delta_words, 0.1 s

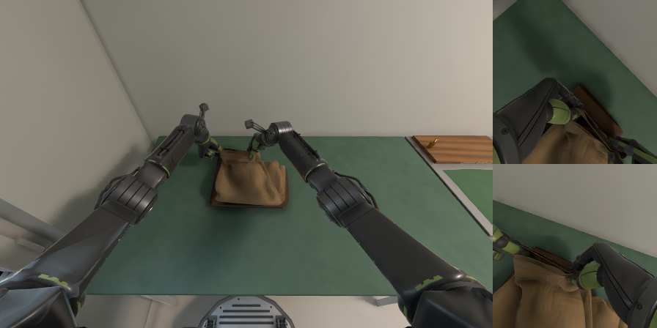R 17 572 572, -42 90 -11, 0 12 99, 0, tips 14 36 126, 24 48 125, 7 51 126, -10 43 56, -22 42 51. L -104 568 572, 71 69 13, 69 -64 -33, 0, tips 13 -39 125, 23 -49 125, 5 -50 125, -10 -43 56, -22 -42 51. Base. Head 0 48. Camera 1407, 0 75 67, 100 0 0

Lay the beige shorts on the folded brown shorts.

R right 0t503512494i499504499m499502496r500499503l500499503 L right 0t503487493i499501498m501500497r500501503l500501502
